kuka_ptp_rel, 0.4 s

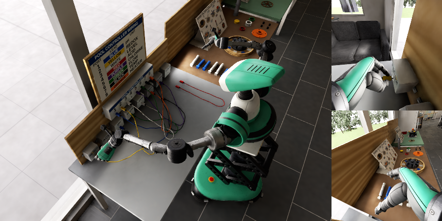R joints 149 86 -111 133 -128 103 -41, 492 -399 265, 71 1 -71, 0 -100 0, 96, tips 15 -12 123, 21 106 124, 4 106 125, -13 107 122, -28 104 102. L joints 115 60 -119 62 -127 59 -48, 671 620 72, 58 11 -81, 17 -99 -1, 0, tips 6 -38 122, 16 -58 125, 7 -45 63, -10 -43 56, -22 -42 51. Torso joints 161. Base. Camera -13 975 1353, 32 -52 -79, -85 -52 0

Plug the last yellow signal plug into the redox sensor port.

L: PTP_REL {A1 -0.11, A2 -0.06, A3 0.01, A4 0.25, A5 -0.18, A6 0.14, A7 0.37}
L: SET_thumb({thumb_x -1.2, thumb_y 0.6, thumb_z 0.4})
